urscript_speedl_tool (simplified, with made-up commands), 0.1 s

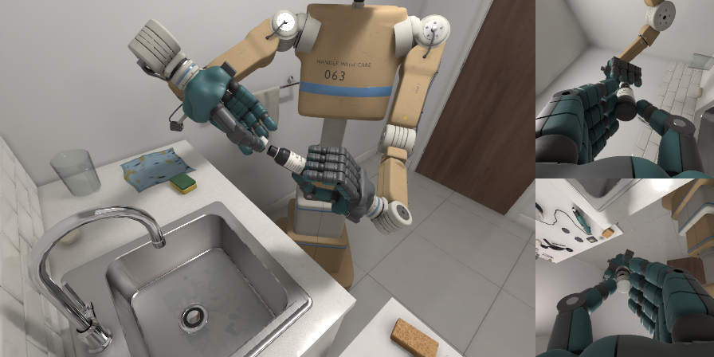R -24 298 526, 73 68 -11, -1 16 99, 21, tips 0 -28 180, 43 19 184, 14 19 184, -14 19 184, -43 18 184. L 107 376 508, -87 -48 13, -44 86 26, 30, tips 0 33 180, 43 -23 183, 14 -23 183, -14 -23 183, -43 -23 183. Camera 673, 1 62 78, 100 -2 0

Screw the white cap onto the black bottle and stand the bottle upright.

right: speedl(in_tool([0.004, -0.002, -0.001, 0.00, 0.00, 0.00]), a=5)
right: rq_move(245)
right: set_thumb([0.000, 0.000, 0.000])
right: set_index([0.000, 0.000, 0.000])
right: set_middle([0.000, 0.000, 0.000])
right: set_ring([0.000, 0.000, 0.000])
right: set_little([0.000, 0.000, 0.000])
left: speedl(in_tool([-0.003, 0.002, 0.001, 0.00, 0.00, 0.00]), a=5)
left: rq_move(230)
left: set_thumb([0.000, 0.000, 0.000])
left: set_index([0.000, 0.000, 0.000])
left: set_middle([0.000, 0.000, 0.000])
left: set_ring([0.000, 0.000, 0.000])
left: set_little([0.000, 0.000, 0.000])
